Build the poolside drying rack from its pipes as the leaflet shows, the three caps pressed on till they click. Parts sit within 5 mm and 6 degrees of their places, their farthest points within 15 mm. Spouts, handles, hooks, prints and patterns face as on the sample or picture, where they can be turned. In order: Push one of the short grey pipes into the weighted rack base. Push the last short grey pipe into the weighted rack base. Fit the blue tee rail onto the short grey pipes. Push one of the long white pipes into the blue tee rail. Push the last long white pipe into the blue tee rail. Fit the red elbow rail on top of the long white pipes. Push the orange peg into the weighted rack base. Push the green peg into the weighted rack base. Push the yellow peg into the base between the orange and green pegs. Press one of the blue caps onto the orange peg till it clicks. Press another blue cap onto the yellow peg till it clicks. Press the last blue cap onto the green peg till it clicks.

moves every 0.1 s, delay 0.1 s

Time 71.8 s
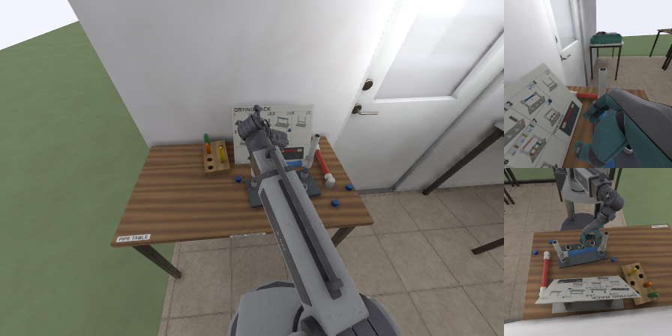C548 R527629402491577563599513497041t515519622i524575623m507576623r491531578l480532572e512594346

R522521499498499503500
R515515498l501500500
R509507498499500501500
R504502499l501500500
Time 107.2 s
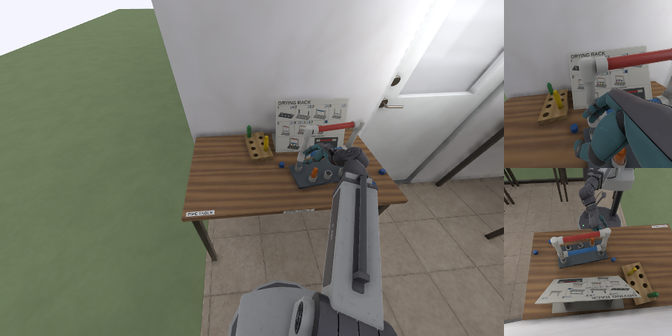C548 R560645400434573518527500596040t515520622i524575623m507575623r492531578l481534572e581612340

R473454507501503502500l501500499
R468459513501504502500
R465468520501505502500l501500499
R462477527501506502500
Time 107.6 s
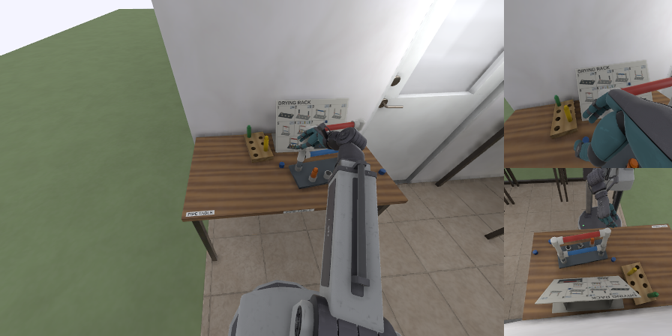C548 R549625402434572522532500595040t515520622i524575623m507575623r492531578l481533571e570597341

R462488534501507502500
R464498539501507502500
R468507541501507502500
R472515542501508502500
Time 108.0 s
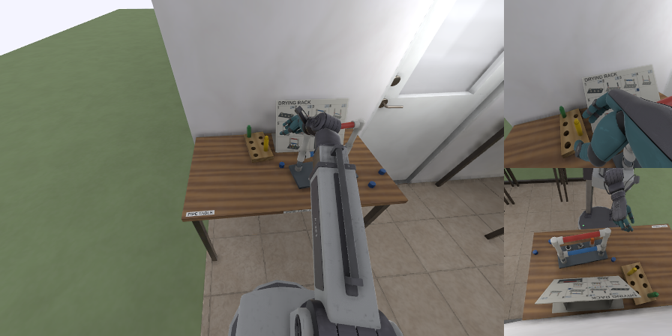C548 R533619416435570529541500591040t515520622i524575623m507575623r492531578l482533571e555592352

R476521542501508502500
R479525543501508502500
R481529543501508502500
R484531543501508501500
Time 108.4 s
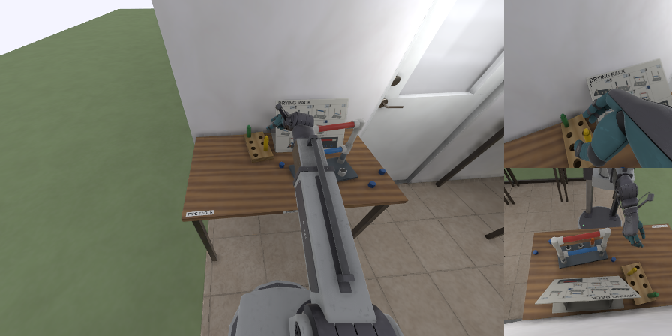C548 R521627434437568537551501586040t515520622i524575623m507575623r492531578l482533571e543599366

R485532542501508501500
R486533541501508501500
R486532541501507501500
R485532542501507501500
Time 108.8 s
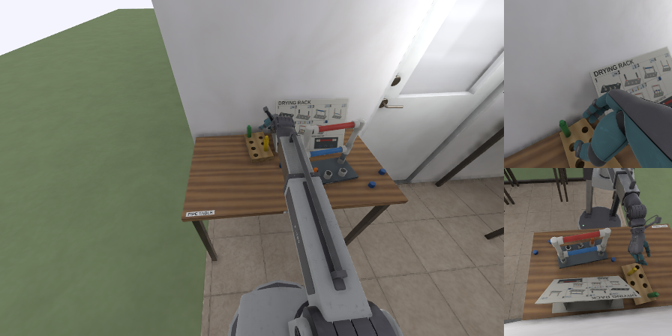C548 R514640452440567544560501580040t515520622i524575623m507575623r492531578l482533571e533610382

R485531541501507501500
R483532541501506501500
R485529538501505500500
R487527534500504500500
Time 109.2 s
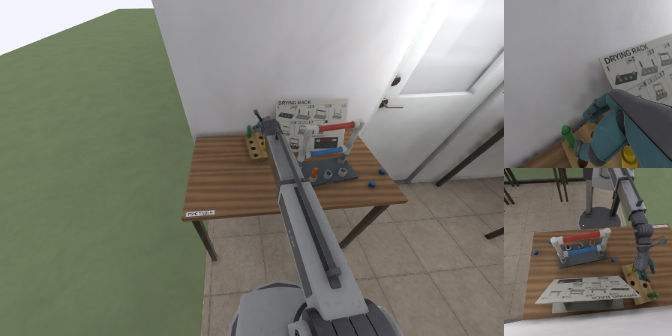C548 R506653470443565551567501574040t515520622i524575623m507575623r492531578l482533571e523622398

R490523526500503500500
R494516518
R498508509
R500503503
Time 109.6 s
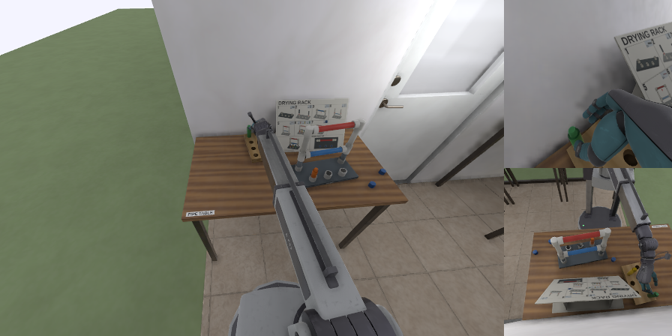C547 R500660483445565553570500572040t515520622i524575623m507575623r492531578l482533571e516628411

hold
hold
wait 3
R502499500
hold
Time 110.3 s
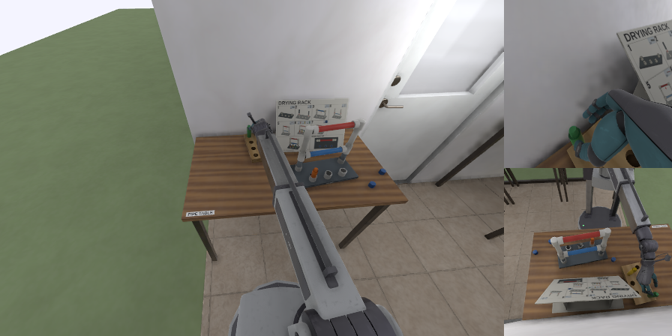C548 R500664483445565553570500571040t515520622i524575623m507575623r492531578l482533571e516631410

hold
hold
R496501505
R492505510t500502500i500499500m500499500
R489512513t500506500i500495500m500495500
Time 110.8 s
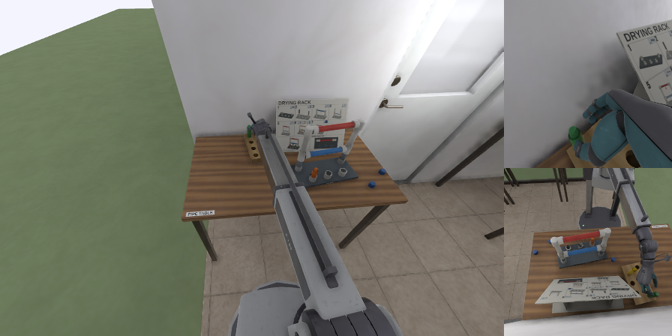C548 R500664483445565553570500571040t515520622i524575623m507575623r492531578l482533571e516632411

R490516512
R493516508t500505500i500496500m500495500
R498513503t500504500i500496500m500495500
R501506500t500504500i500496500m500495500
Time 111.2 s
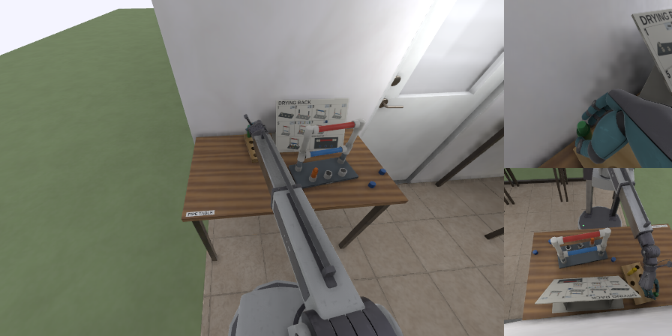C547 R495668489445565553570500572030t515526622i524570623m507570623r492531578l482533571e512635417

R502501500t500505500i500495500m500495500
R501499500t500500499i500495500m499500500
Ri500495500m500501500
Rt500506498i499499499m500497499
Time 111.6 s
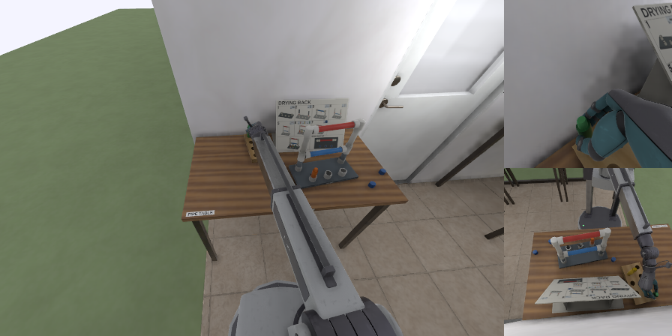C547 R495670489445565553570500572023t515528623i524566623m506566623r492531578l482533571e512636417

Rt501514496i499497499m500493498r500499496l501499497
Rt502515496i499496499l502499496
Ri499494499r500499496
Rm499493498r500499496l502500496
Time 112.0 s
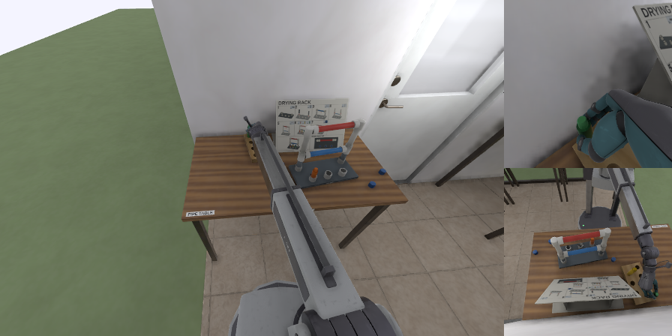C547 R495670489445565553570500572021t515529621i524566623m506566623r492531575l482532568e512636417

Rr500499496l501499496
Ri499493498r500499496l501499496
Rt501514496r500499496l501499496
R501498500r500499496l501500496
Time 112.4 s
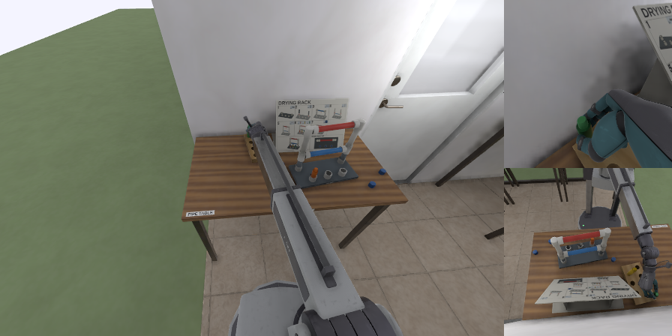C547 R495670489445565553570500572021t515529622i523565623m506566623r492529571l483531563e512636417

R501490500r500499496l501500497
R502481500m500492497r499499496l500500497
R503472498t501515496r499500496
R507467495t501515495
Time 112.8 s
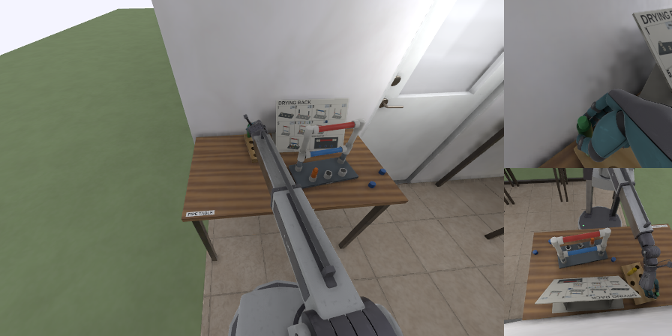C547 R495666489445565553570500571021t515529622i523565623m506566623r492528567l483530559e512633417

R515462488l501501499
R524460481t501516495i499493499r500501498
R531461476
R535463473i499492498m500491496
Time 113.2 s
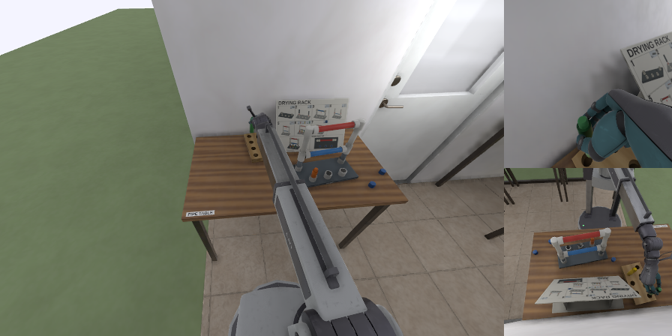C547 R501651484446565553570500571021t515530622i523565623m506566623r492529564l483531556e517620412

R536465472m500491497
R536465471
R536466471
R536466471
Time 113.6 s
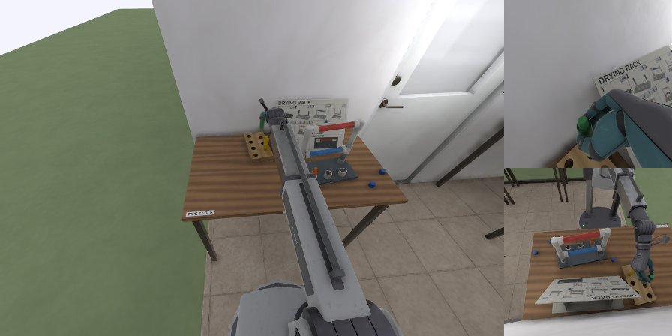C548 R516638471445565553570500571020t515529622i523565623m506565623r492529564l483531556e530609398

R535466472
R535466472
R536466471
R536466470
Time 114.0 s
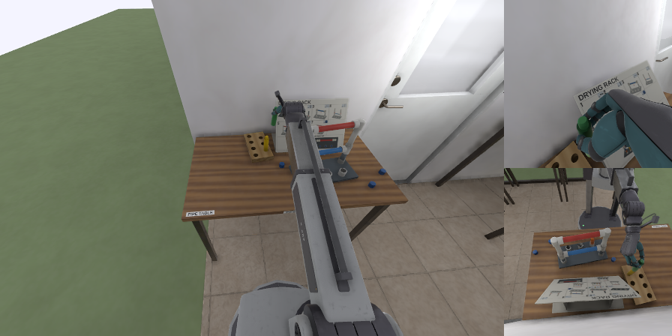C548 R532624459445565553570500571020t515529622i523565623m506565623r492529564l483531556e543597386

R536467470501500500500
R537467469
R537469469
R538471469
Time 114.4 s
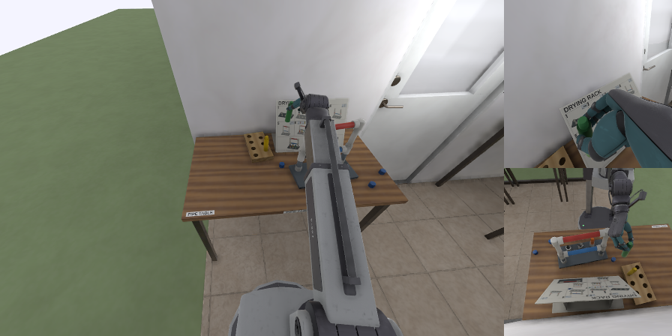C548 R547610445446564554570500571020t515529622i523564623m506565623r492529564l483531556e556586373

R539475468
R540478467
R542484466
R543491467
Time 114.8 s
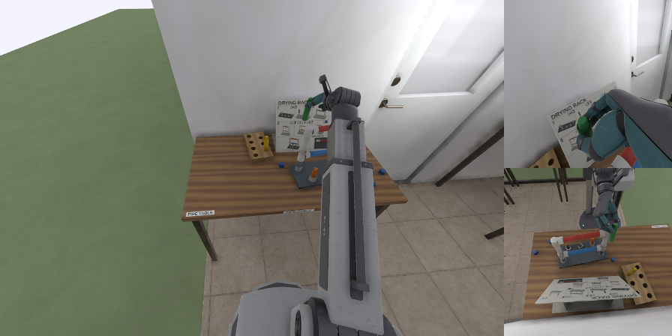C548 R563599431446564554570500571020t515529622i523564623m506565623r492529564l483531556e569577360

R545499468
R545509469
R544520473
R542529478
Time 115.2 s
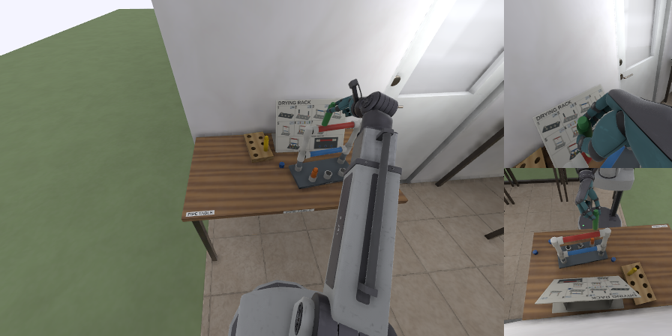C548 R582598417445564554570500571020t515529622i523564623m506565623r492529564l483531556e584577347

R538537484
R535543489
R531547494
R528549498499501500500
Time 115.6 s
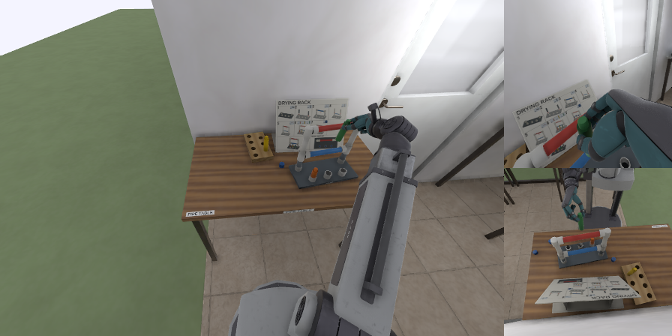C548 R599614409445564554570500572020t515529622i523564623m506565623r492529564l483531556e598590340

R525550501
R524551503
R523552504
R522551505
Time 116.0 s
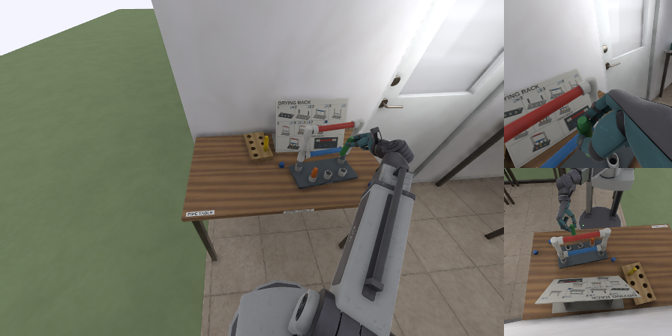C548 R610635409445564554570500571020t515529622i523564623m506565623r492529564l483531556e607608340

R520545505
R518539504
R513530502
R509520501
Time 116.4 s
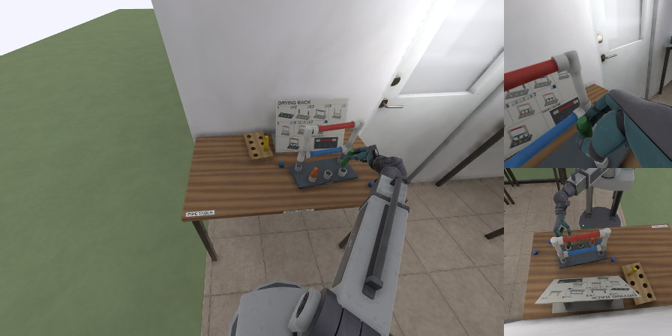C548 R618655411445564554570500571020t515529622i523564623m506565623r492529564l483531556e614624342

R505510500
hold
hold
R500499501
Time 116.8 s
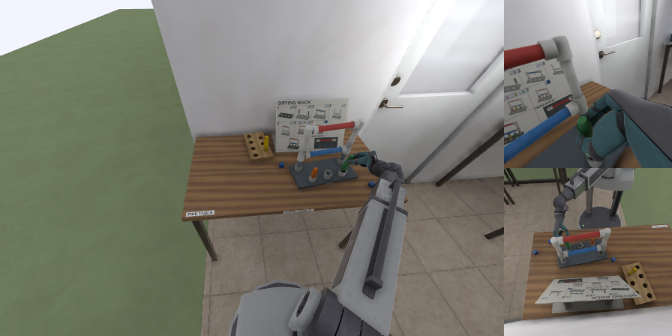C548 R621661411445564554570500571020t515529622i523564623m506565623r492529564l483531556e616629342

hold
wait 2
Rt500516495i500494499m499490496
hold
R500499501
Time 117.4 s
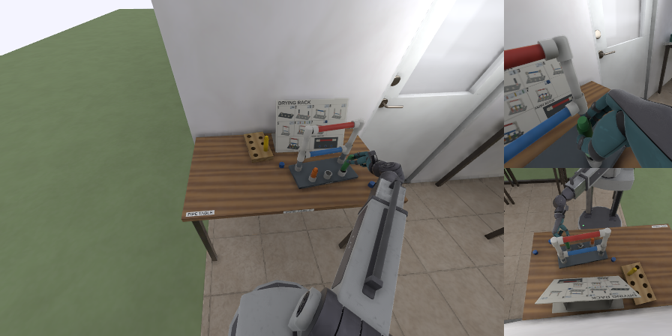C548 R621661411445564554570500571021t515529622i524565623m506565623r492529564l483531556e616629343

hold
hold
R499500502499500498500
R498501502498500497500
R499503502498500497500
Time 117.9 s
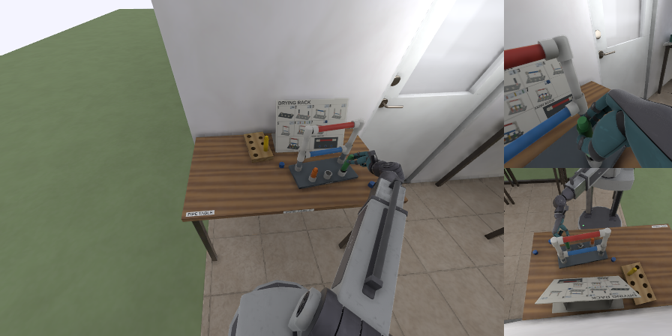C548 R620661411446565553570500571020t514529622i524565623m506565623r492529564l483531556e616628343

R500505501
R500507501499500499500
R500506501
R500504501
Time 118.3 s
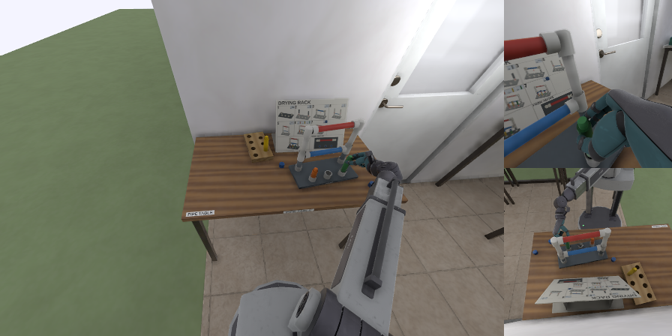C548 R620663411448568552570499571020t514529622i524565623m506565623r492529564l483531556e615629344

hold
hold
R500500501
hold
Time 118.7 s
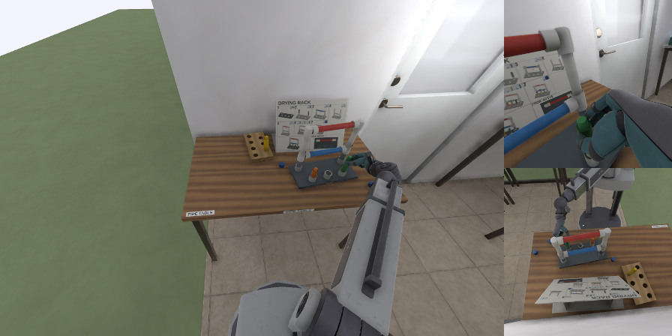C548 R620664412448568552570499571020t515529622i524565623m506565623r492529564l483531556e615630344

R500500501
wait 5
Rt500511497i499495499m500494498
Rt500503499i500499499m500498499
Rt500499500i500501500m500501500r500501500l501500500
Rr500500501l500500501
Rt500499500i500501500m500501500r500499500l499500500
Ri500501500m500501500r500500499l500500499
Rt500497500i500503500m500503500r500500499l501500500
Rt500495500i500504500m500504500l501500500
Rt500496500m500503500r500500502l500500502
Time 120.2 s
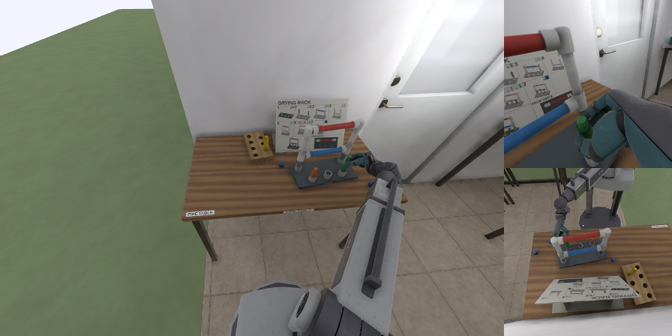C548 R620664412448568552570500571026t515526622i524567623m506568623r492529564l483531556e615630344

Rt500499500r500499505l500499505
R499497501t500499500i500502500m500501500r499501509l500500506
R496490503500498500500t500496500i499505500m500505500l500501509
R492482504500494500500r499501505l500501505
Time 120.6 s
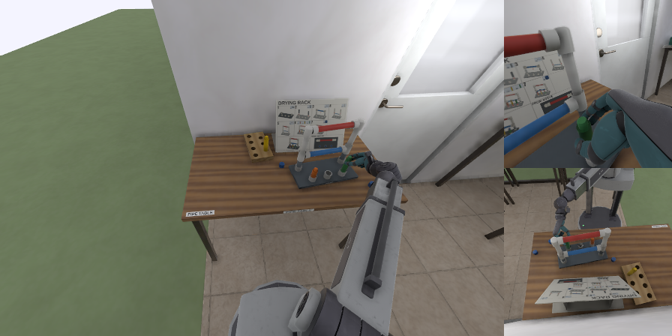C548 R620664412448568552570500571033t515523622i524571623m506571623r492529569l483531560e615630344

R488478506500489500500r500502504l499501505
R484479506500485501500t500499500i500501500r500501503l499501504
R478485506500483501500r500501503l500501502
R474493505500484500500l500501504
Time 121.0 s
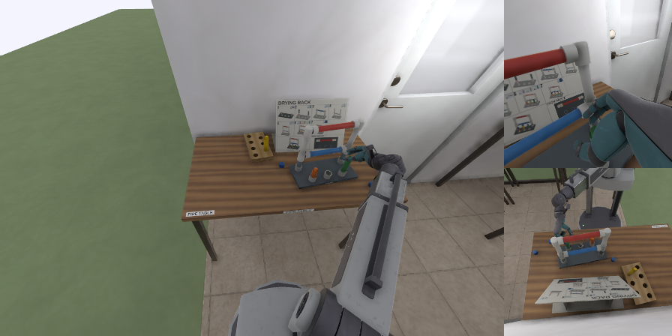C548 R615656413441568543559500581041t515519622i523575623m506576623r492531576l482532567e617623347

R477499504500487500500
R485503503500492501500l500500502
R493508502500496501500
R498512501
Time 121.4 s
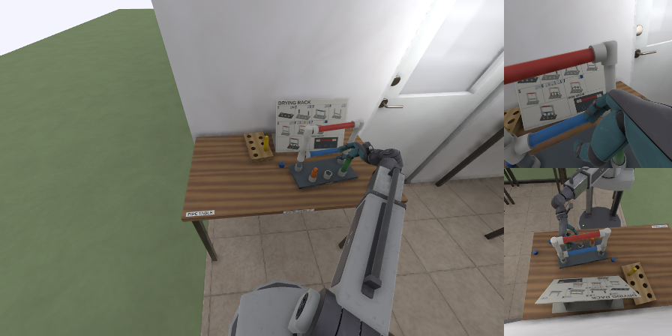C548 R605655414434568532543500590041t515519622i524575623m506576623r492531578l482533570e616622351

R499515501l500500501
R499519501
R499522502l498501503
R499523502
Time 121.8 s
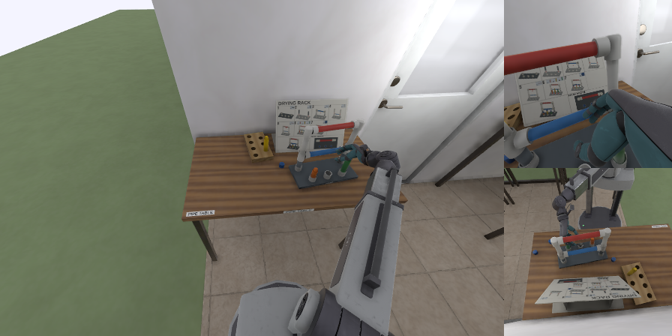C548 R605658415435570531542499591041t515519622i524575623m506576623r492531579l486532568e616625353

R498522502l496501504
R498520502l494501505
R498516502l493501505
Rl493502506
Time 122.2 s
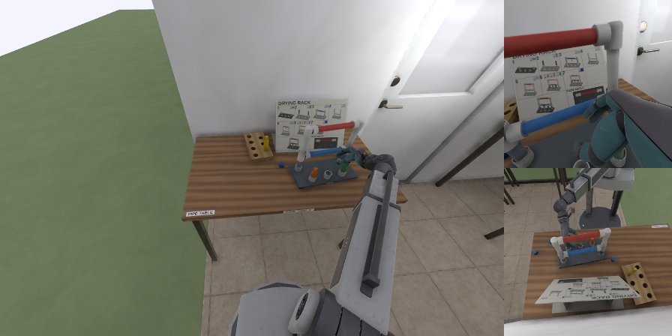C547 R606661416437571531542498591041t515519622i524575623m506576623r492531579l487532567e615626354

Rl492502506
Rl492502506
R498508502l492503506
R498499502r500499497l493503506
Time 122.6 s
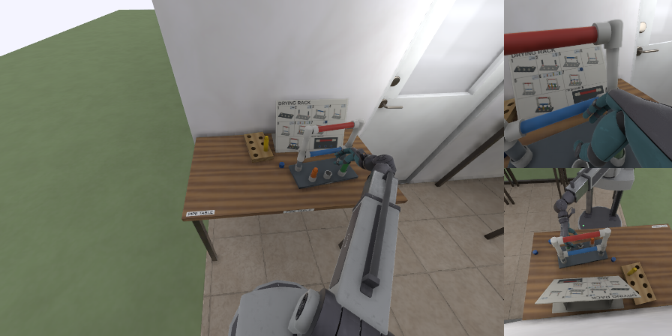C547 R606661416437571531543498590041t515519622i524575623m506576623r491532580l483531569e615626354

R497488502500499506500r500499498l494503506
R497480500l496503504
R496473496l502500500
R492465492500501502500l504499498
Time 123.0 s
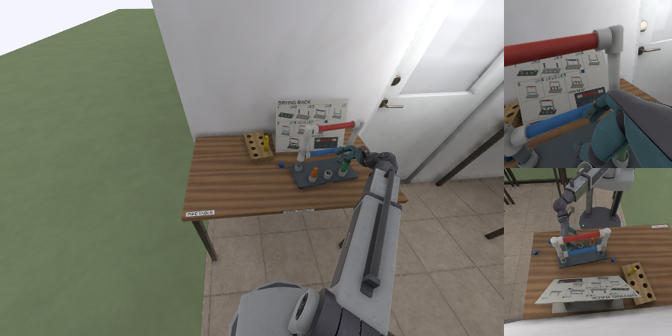C548 R604659414434569530542500591041t515519622i524575623m506576623r491531578l476534575e615625352

R486460489l505499497
R480455486500502501500
R475452486500502500500l502499498
R471452489500503500500
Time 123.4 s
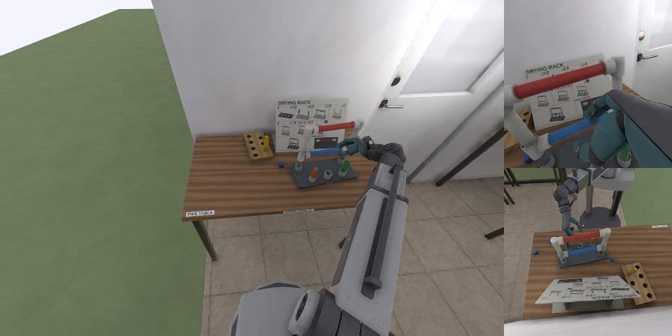C548 R599642409434568532544501590041t515519622i524575623m506576623r491531578l480533572e609612346

R468454495500503500500
R465457502500504500500l501500500
R461460509500504500500
R459466517500505500500
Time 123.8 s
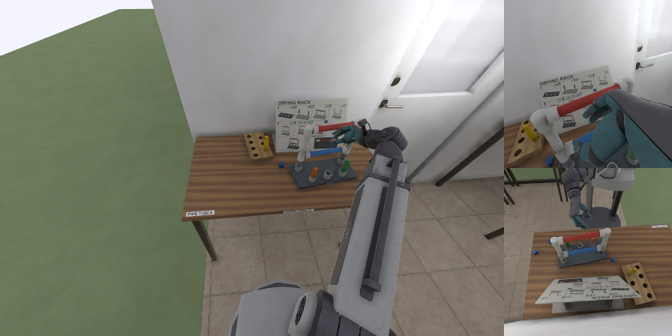C548 R586623407437569535549501587041t515519622i524575623m506576623r491531578l481532571e596595342

R458472524500505500500
R457481530500505500500
R456489533500505500500
R456498535500505500500
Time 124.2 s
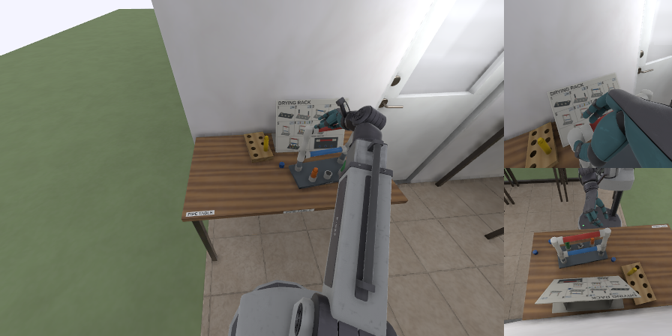C548 R568611416440570539555500583041t515519622i524575623m506576623r491531578l481532571e578585349

R458505536500505500500
R460514535500505500500
R462522534500505500500
R465530531500505500500
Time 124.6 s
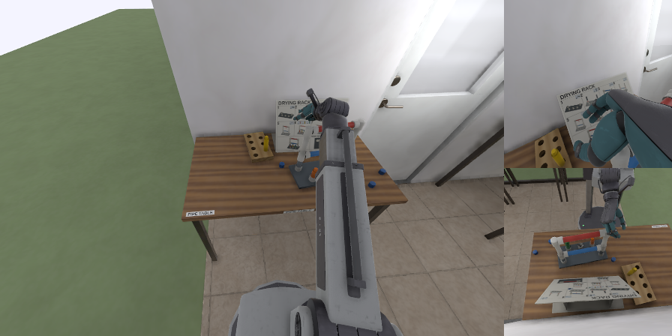C548 R549613431444570544561500579041t515519622i524575623m506576623r491531578l481532571e561586362

R469536527500505500500
R473543524500504500500
R478547520500504500500
R483550516499504500500
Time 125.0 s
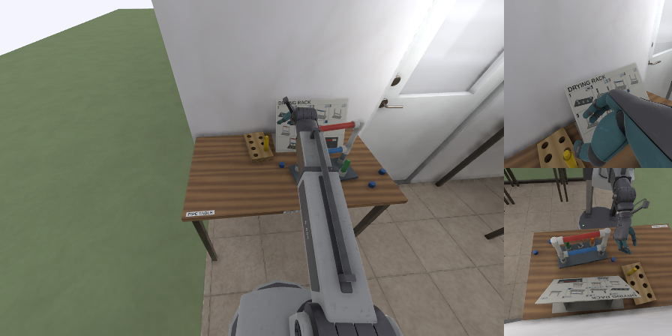C548 R535628443447570547567500575041t515519622i524575623m506576623r491531578l481532571e546598373

R487550513499503500500
R490547511500502500500
R492541509
R495530507500501499500
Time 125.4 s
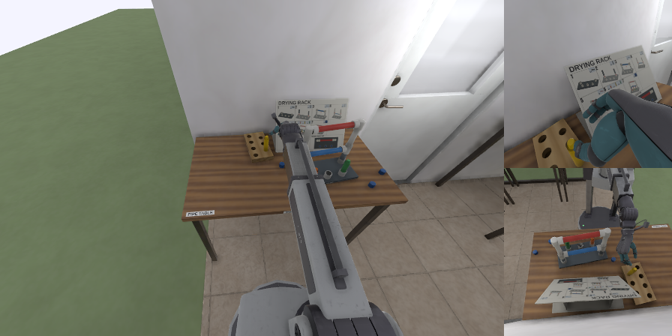C548 R528649449449570549570501572041t515519622i524575623m506576623r491531578l481532571e539616378

R497518505
R499508502
hold
hold
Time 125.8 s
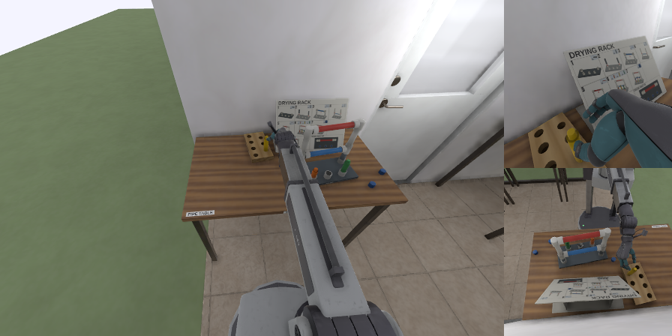C548 R526658451450571550570500571041t515519622i524575623m506576623r491531578l481532571e537624380

hold
hold
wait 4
R495502504
R490506509t500502500i500499500m500498500
